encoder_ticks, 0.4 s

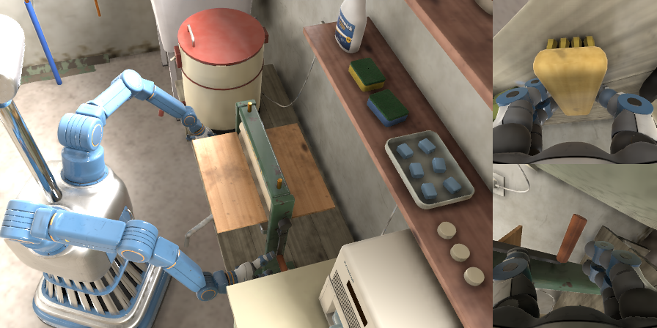R joints -7 86 -20 67 147 56 -4, 726 -13 677, 84 53 -14, 7 -35 -93, 71, tips 0 -72 116, 15 22 118, -15 22 118. L joints 93 81 46 73 -67 17 -121, 336 603 459, 47 3 -88, -8 100 0, 46, tips 0 35 116, 15 -34 117, -16 -34 117. Torso joints 25. Camera 784 -669 2163, -13 58 -80, 97 26 3
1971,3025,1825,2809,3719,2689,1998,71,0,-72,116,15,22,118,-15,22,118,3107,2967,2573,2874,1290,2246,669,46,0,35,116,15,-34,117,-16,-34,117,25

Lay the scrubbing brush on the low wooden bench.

1985,3097,1834,2656,3700,2622,2040,71,0,-72,116,15,22,118,-15,22,118,3105,2960,2567,2880,1288,2242,678,53,0,40,116,15,-39,117,-16,-39,117,25
